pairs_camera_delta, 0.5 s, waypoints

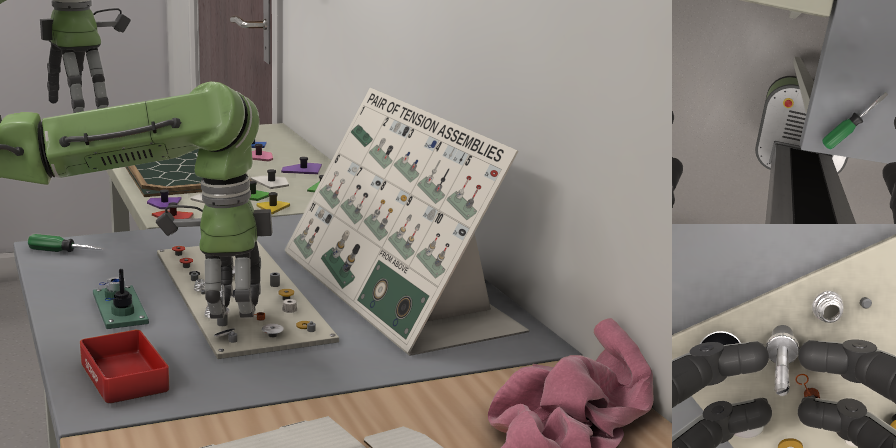R -126 112 1397, 6 95 32, 5 -32 95, 15, tips 19 -15 131, 18 16 131, -18 15 131, -18 -15 131. L -407 -189 1721, -2 95 32, 48 29 -83, 126, tips 18 74 147, 18 -74 147, -18 -74 147, -18 74 147. Base. Camera 587, 2 -95 -32

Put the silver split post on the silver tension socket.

R: position x=+0 y=+0 z=+0 grip=-2 thumb thumb_x=+0 thumb_y=+0 thumb_z=+0 index index_x=+0 index_y=-2 index_z=+0 middle middle_x=+0 middle_y=-9 middle_z=+0 ring ring_x=+0 ring_y=+10 ring_z=+0 | L: position x=+0 y=+0 z=+0 | base forward=+0 left=+0 turn_left=+0.0
